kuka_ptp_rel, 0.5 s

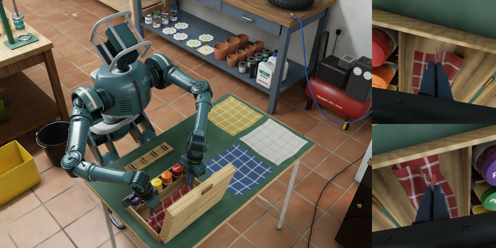R joints 77 43 -70 73 -91 92 -62, 559 -261 67, 0 21 -98, -100 -1 0, 2. L joints 98 0 -108 54 -65 71 -40, 557 -55 68, 0 -21 -98, 100 0 -1, 2. Torso joints 265. Base. Camera 1345 -798 1333, -56 51 -65, 68 74 0

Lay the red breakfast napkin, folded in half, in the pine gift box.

R: PTP_REL {A1 0.45, A2 -0.20, A3 0.11, A4 -0.33, A5 0.09, A6 0.47, A7 -0.04}
R: GRIP(4.1)
L: PTP_REL {A1 0.33, A2 -0.01, A3 0.18, A4 -0.07, A5 0.15, A6 0.35, A7 -0.01}
L: GRIP(1.0)
